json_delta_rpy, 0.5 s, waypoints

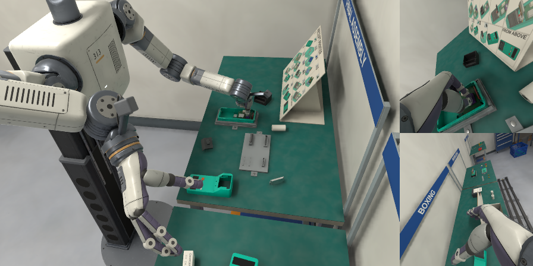R 487 -464 503, 83 4 -56, -11 -97 -23, 96, tips 15 -12 123, 21 106 124, 4 106 125, -13 107 122, -28 104 102. L 497 365 51, 1 0 -100, 3 -100 0, 0, tips 16 -40 124, 17 -51 126, 6 -44 68, -10 -40 61, -21 -39 55. Camera 618 -739 961, -23 70 -68, 97 22 -9

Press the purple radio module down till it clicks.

{"right": {"position": {"x": 3.2, "y": 2.0, "z": -0.1}, "rotation": {"roll": -0.1, "pitch": 0.2, "yaw": 0.0}}, "left": {"position": {"x": -0.4, "y": -0.8, "z": 5.2}, "rotation": {"roll": 0.3, "pitch": -0.7, "yaw": -1.1}, "thumb": {"thumb_x": -0.2, "thumb_y": 4.8, "thumb_z": -0.1}, "index": {"index_x": -1.2, "index_y": -7.1, "index_z": -0.1}, "middle": {"middle_x": 0.0, "middle_y": 1.0, "middle_z": 5.3}, "ring": {"ring_x": 0.3, "ring_y": 0.2, "ring_z": 4.2}, "little": {"little_x": -0.3, "little_y": 0.1, "little_z": 4.1}}}
